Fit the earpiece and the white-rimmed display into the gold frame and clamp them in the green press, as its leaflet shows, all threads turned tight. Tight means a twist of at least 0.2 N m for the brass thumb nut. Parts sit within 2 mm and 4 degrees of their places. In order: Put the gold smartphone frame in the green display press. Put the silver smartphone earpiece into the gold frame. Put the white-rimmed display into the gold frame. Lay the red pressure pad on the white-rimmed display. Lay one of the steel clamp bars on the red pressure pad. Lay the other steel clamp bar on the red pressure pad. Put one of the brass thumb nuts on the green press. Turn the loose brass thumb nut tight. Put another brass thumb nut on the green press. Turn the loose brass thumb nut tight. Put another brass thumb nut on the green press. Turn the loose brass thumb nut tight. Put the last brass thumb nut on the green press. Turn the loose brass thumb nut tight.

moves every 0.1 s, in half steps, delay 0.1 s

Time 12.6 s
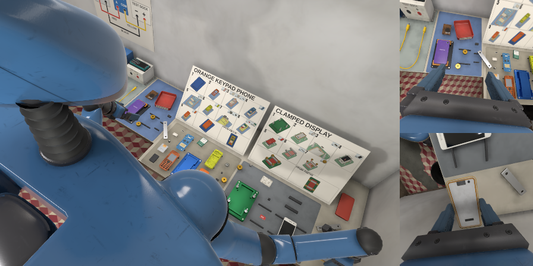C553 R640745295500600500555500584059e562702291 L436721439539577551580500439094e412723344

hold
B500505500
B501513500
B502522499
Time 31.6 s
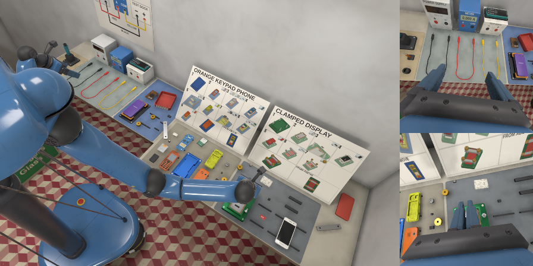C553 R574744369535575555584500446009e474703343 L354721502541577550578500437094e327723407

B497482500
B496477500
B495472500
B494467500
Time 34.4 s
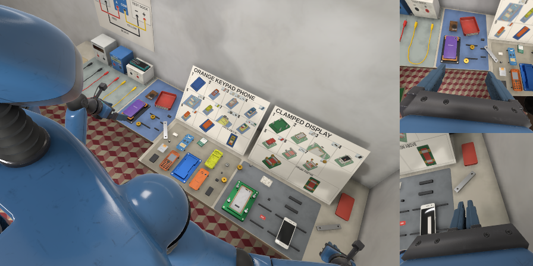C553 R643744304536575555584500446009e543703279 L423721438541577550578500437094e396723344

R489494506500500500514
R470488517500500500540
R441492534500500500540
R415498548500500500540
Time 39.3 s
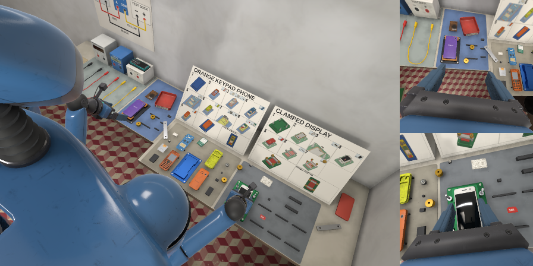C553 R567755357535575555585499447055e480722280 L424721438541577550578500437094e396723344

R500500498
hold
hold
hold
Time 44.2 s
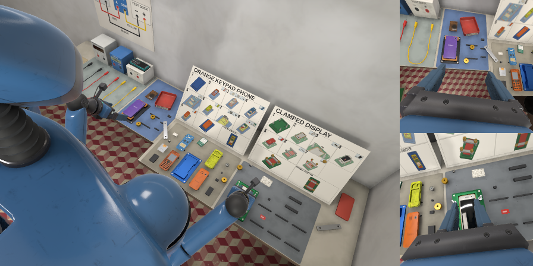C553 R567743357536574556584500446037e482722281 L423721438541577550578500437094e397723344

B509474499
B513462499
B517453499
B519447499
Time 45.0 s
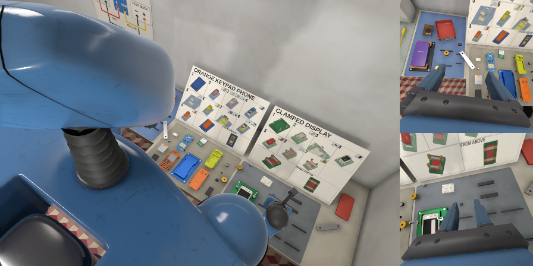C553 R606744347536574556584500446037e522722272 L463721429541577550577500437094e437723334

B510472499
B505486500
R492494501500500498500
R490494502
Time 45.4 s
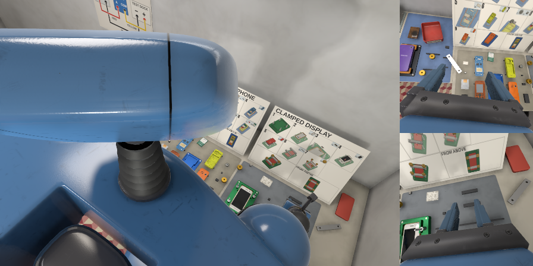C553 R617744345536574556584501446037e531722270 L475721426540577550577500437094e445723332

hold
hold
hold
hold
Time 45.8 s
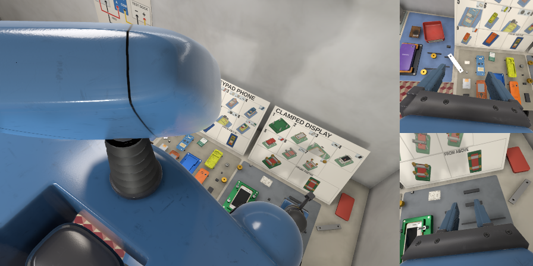C553 R615743345537574556584499446037e530722270 L472721427541576550577500437094e445723333

hold
hold
hold
hold
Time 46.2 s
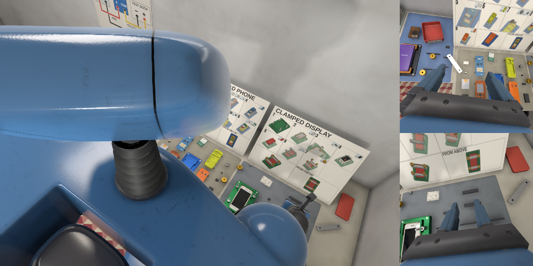C553 R616744345537574556584500446037e530722270 L473721426541577550577500437094e445723333

R518496499500500500504
R541490501500500500516
R574490504
R604494503500500500518
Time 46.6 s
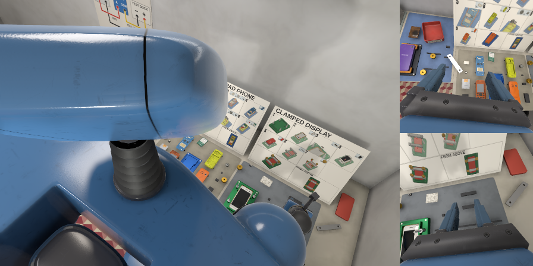C553 R622742345537574556584500446051e537723274 L473721426541577550577500437094e445723333

R618498503
R618502505500500500505
R618504505
R618508503502500498500
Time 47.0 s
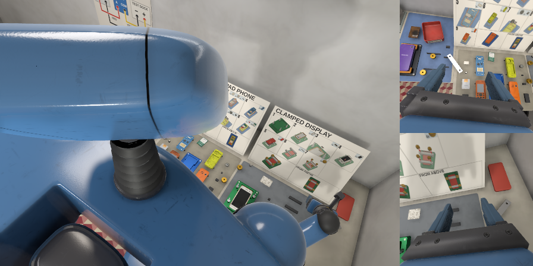C553 R648742346536574557584500446067e559719283 L473721426541577550577500437094e445723333

R616514503
R612520502
R596526503
R575530502500500500500
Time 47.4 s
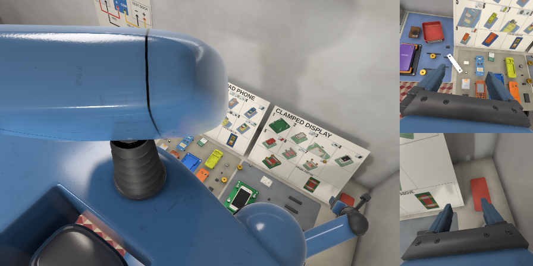C553 R674746347537573557584500446067e579710288 L473721426541577550577500437094e445723333

R543528501
R518520499
R504512499
R500506500
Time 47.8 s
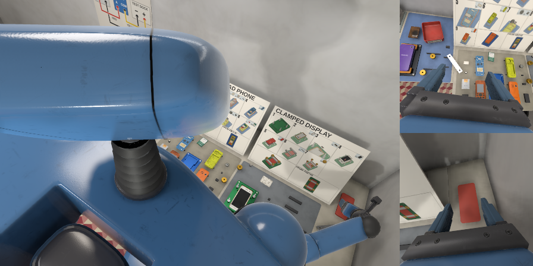C553 R682751347536573558585500447067e585706289 L473721426541577550577500437094e445723333

hold
hold
hold
R503506508
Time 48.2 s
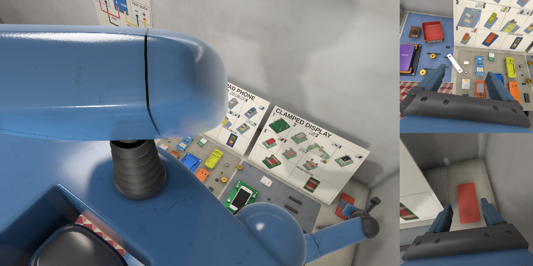C553 R682752347536573557584500446067e585706289 L473721426541577550577500437094e445723333

R509514517500502500503
R518522525
R523530531500502498500
R516534526
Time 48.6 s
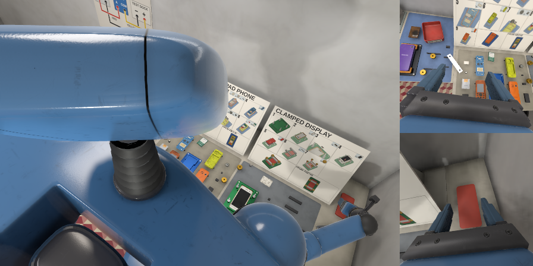C553 R685756352537573557584500445067e589702292 L473721426541577550577500437094e445723333

R508532515
R503522506
R500510500
hold
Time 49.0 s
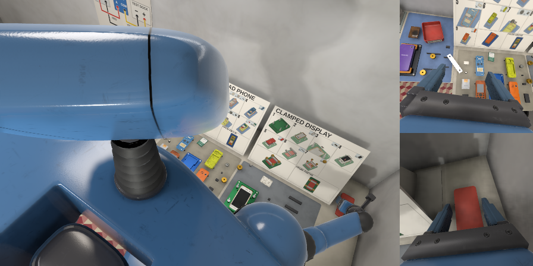C553 R687762355538573557584500445070e592699294 L473721426541577550577500437094e445723333

hold
R500500500500500500477
hold
hold
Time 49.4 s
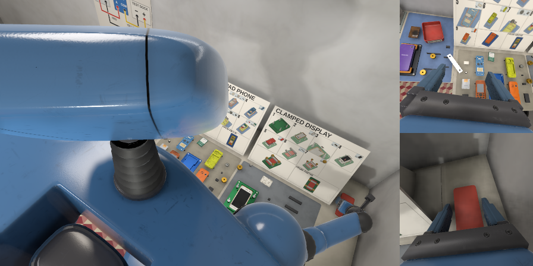C553 R687763355538573557584500445067e592699294 L473721426541577550577500437094e445723333

hold
hold
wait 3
R500488500
R497474496
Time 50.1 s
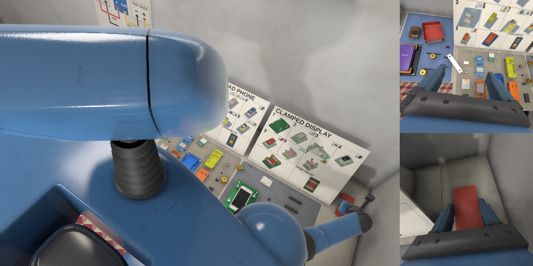C553 R687762355538573557584500445058e592700294 L473721426541577550577500437094e445723333

R485460482
R472450464
R459452450
R453456445
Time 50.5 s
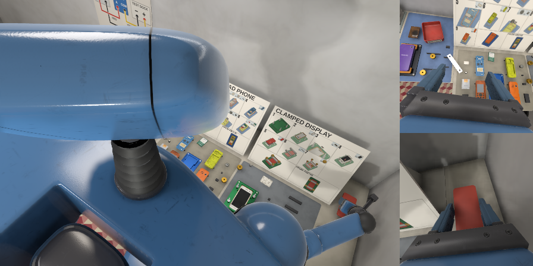C553 R683753349538573557583499445058e583707289 L473721427541577550577500437094e445723333

R447458448
R449458460
R459464495
R474474527
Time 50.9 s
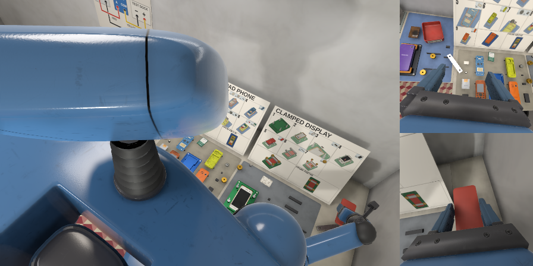C553 R671744339538573557583499445058e573714284 L473721426541577550577500437094e445723333

R489492532
R500504524
R502506512
hold
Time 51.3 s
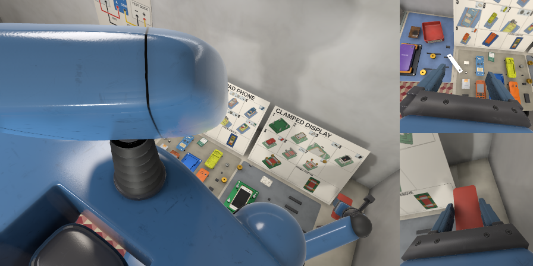C553 R669743345538573557584500445058e573713286 L473721427541577550577500437094e445723333

hold
hold
hold
R500500500
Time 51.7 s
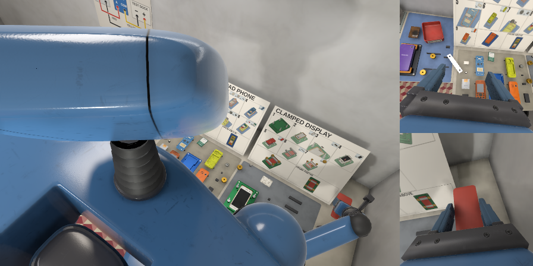C553 R669743345538573557584499445058e573713286 L473721426541577550577500437094e445723333

hold
B498505500
B494514500
B490524500
B487532501
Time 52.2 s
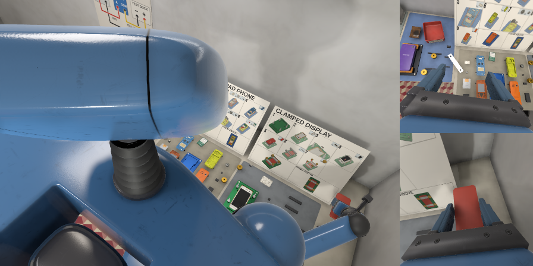C553 R666744346537573557584500445058e567713287 L470721427540577550577500437094e439723334

B485539501
B483543500
B482545500
B483543501
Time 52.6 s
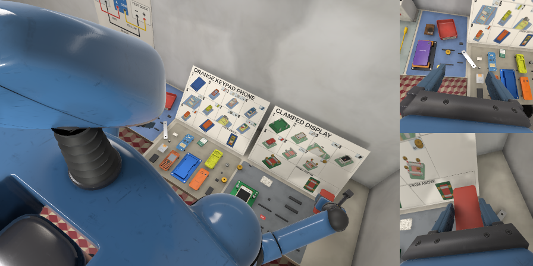C553 R646743350538573557584499445058e547713291 L449721431541577550578500437094e419723338

B484540501
B486535500
B489528500
B493519501
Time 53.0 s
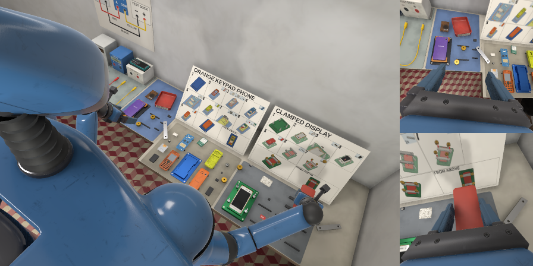C553 R627742354538573557584499445058e530714295 L431721435541576550578499437094e402723341

B496509501
hold
hold
hold
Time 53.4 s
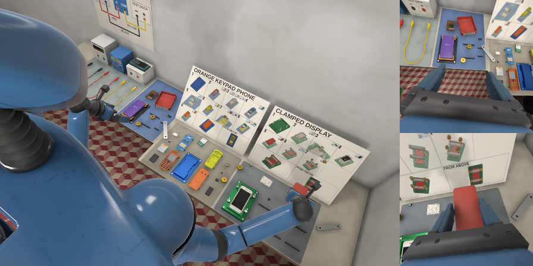C553 R624743355538573557584499445058e528713295 L427721435541577550578500437094e400723341

hold
hold
R484492501
R468490501
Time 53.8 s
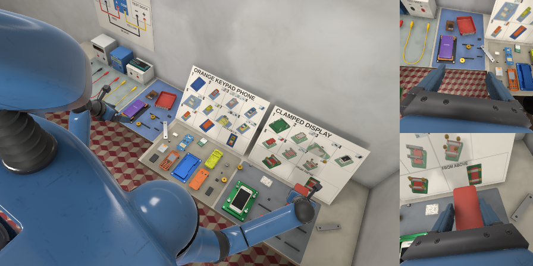C553 R624743355538573557584499446058e527714295 L427721435541577550578500437094e400723341

R436492502
R407492503
R391496504
R387498504
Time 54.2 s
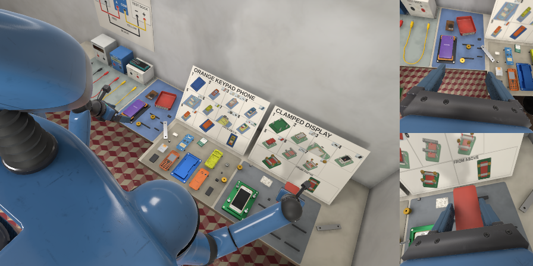C553 R608741356538573557584499445058e511720291 L428721435541577550578500437094e400723341

R387504504500498500500
R390508506
R393512505
R401516504
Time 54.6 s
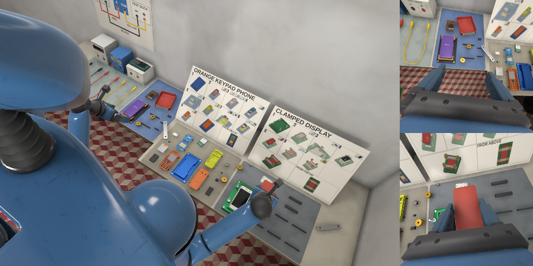C553 R582742357538573557584499446058e492723283 L427721435541577550578500437094e400723341

R419522503
R442530503
R468538501
R490540500
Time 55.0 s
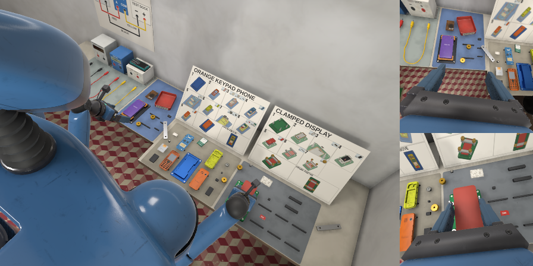C553 R566748357538573557584499446058e482722276 L427721435541577550578500437094e400723341

R500532500
R502520500
R500510500
hold
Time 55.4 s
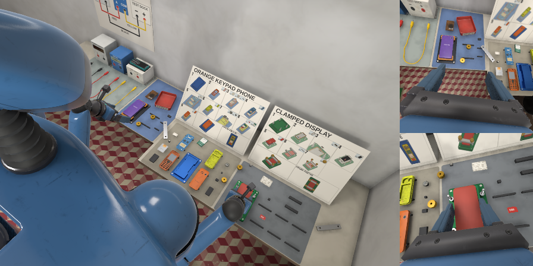C553 R566754358537573557584499446058e482722275 L427721435541577550578500437094e400723341

hold
R500500498
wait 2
R502500500
R504502499500498500500
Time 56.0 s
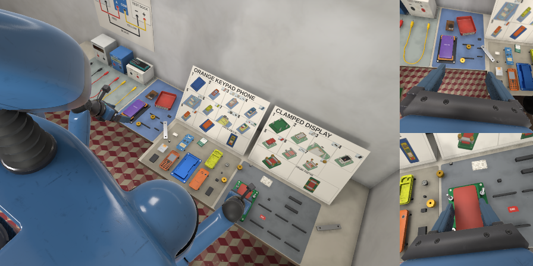C553 R566755357537573557584499446058e482722275 L427721435541577550578500437094e400723341

R504506499
R502510500498500500500
R500510500
R500508500
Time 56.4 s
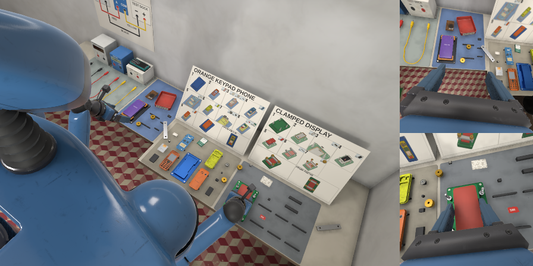C553 R567756357537574557585499447058e482722276 L427721435541577550578500437094e400723341

hold
hold
hold
R500500500500500500510
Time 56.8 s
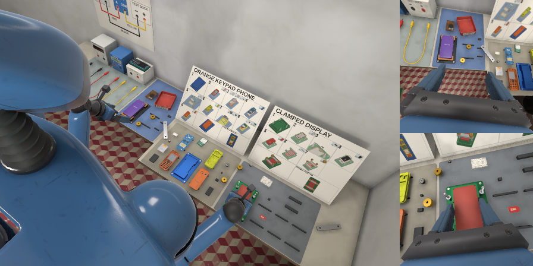C553 R567757357537574557585499447058e482722276 L427721435541577550578500437094e400723341

R500500500500500500508
hold
hold
R500498500
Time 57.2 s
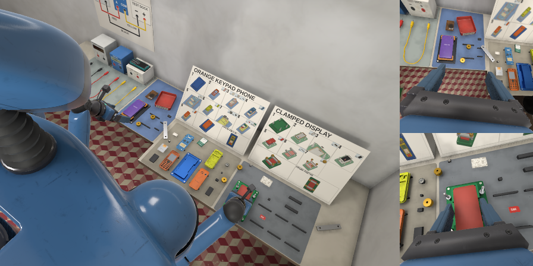C553 R567757357537574557585499447066e482722276 L427721435541577550578500437094e400723341

R500488500
R500474500
R500454500
R500442500
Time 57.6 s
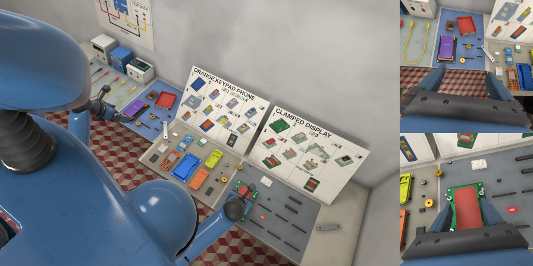C553 R567753357537574557585499447066e483722276 L427721435541577550578500437094e400723341

R500452500
R500468500
R500484500
hold
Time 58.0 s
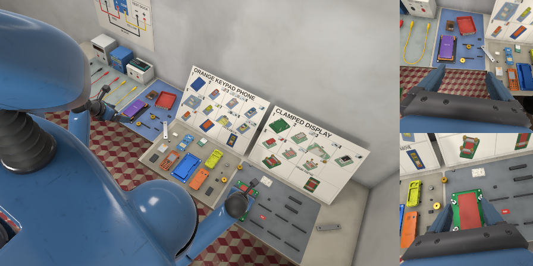C553 R567744357537574557585499447066e484722277 L427721435541577550578500437094e400723341

hold
R500498500 L500498500
R500488500e500490500 L500490500e500490500
R500474500e500474500 L500474500e500474500
R500462500e500462500 L500460500e500462500
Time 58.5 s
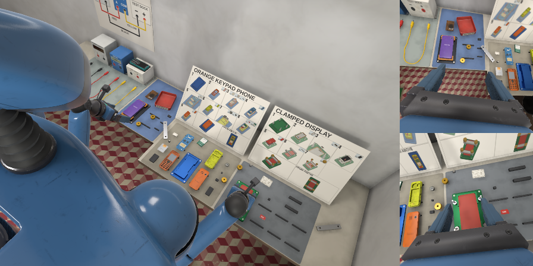C553 R567741357537574557585499447066e484720277 L427719435541577550578500437094e400720341

R500460500e500458500 L500458498e500458500
R500466500e498462500 L500466498e499462496
R500480500e498478498 L500482500e500478498
hold
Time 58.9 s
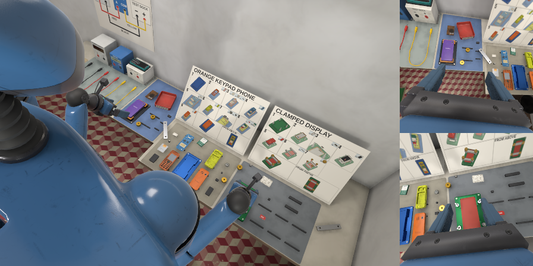C553 R567733357537574557585499447066e484712277 L427711435541577550578500437094e400712341

R500500500
hold
hold
hold
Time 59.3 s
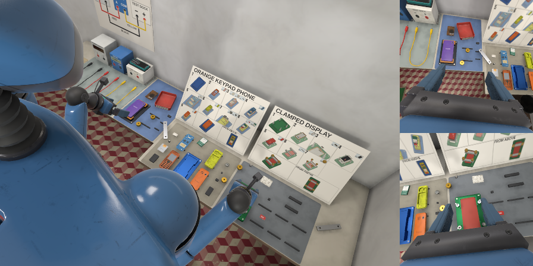C553 R567733357537574557585499447066e484712277 L427711435541577550578500437094e400712341

B502495500
B508485500
B515472501
B520461501
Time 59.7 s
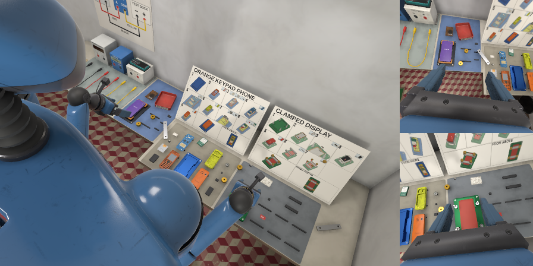C553 R572732357537574557585498447066e492712277 L433711435541576550578499437094e407712341

B524453501
B525452501
B523456501
B518464501
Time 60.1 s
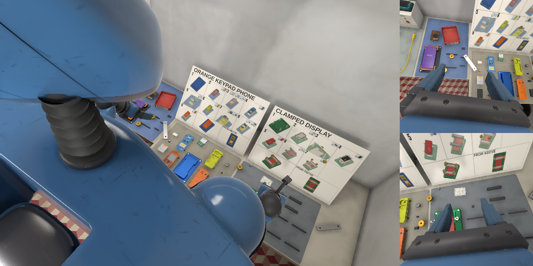C553 R598734355536574557585500447066e515712275 L459711432540577550578500437094e430712338

B512476501
B505490500
hold
hold
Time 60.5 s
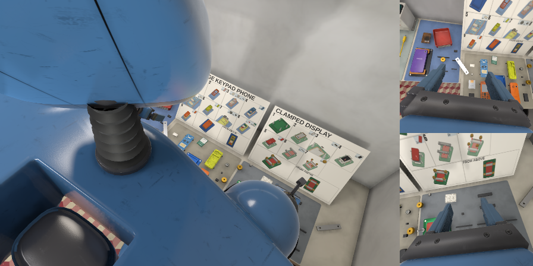C553 R605734354536574557585499447066e522712274 L465711432540577550578500438094e437712337

hold
hold
hold
hold
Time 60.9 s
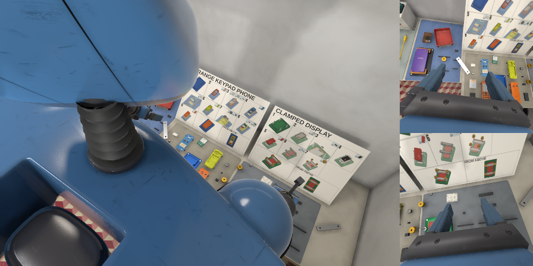C553 R604733354536574557585499447066e522712274 L464711432540577550578500437094e437712337

hold
hold
R513504494500496500500
R536512486498488500489
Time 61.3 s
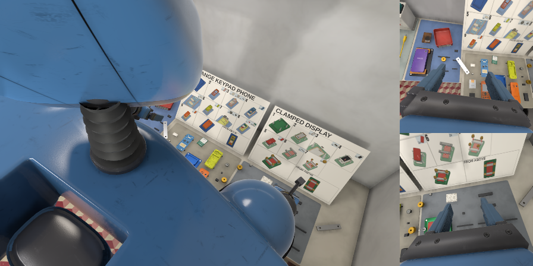C553 R605734354536574557585499448066e522712275 L464711432540576550578500437094e437712337

R563520476492464503500
R582526466485438507480
R583522462473422506500
R572518460460416502489
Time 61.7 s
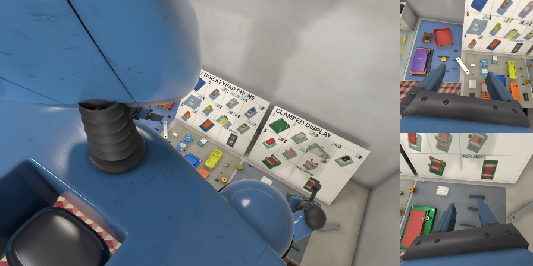C553 R621739347508582557599499488046e544711285 L464711432540577550578500437094e437712337

R560516460453420498500
R557512462452422490495
R557512464454420481500
R559512464458418477500
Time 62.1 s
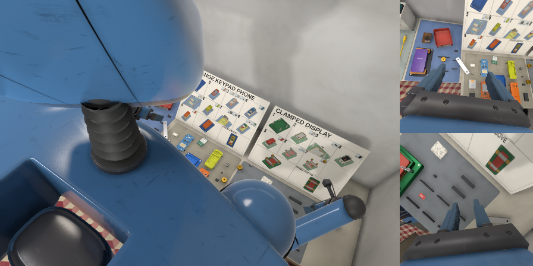C553 R635742338488597523587499549035e569701295 L464711432540577550578500437094e437712337

R561514466467416473500
R564518471477414473500
R561522474489412482500
R557524477496414490500
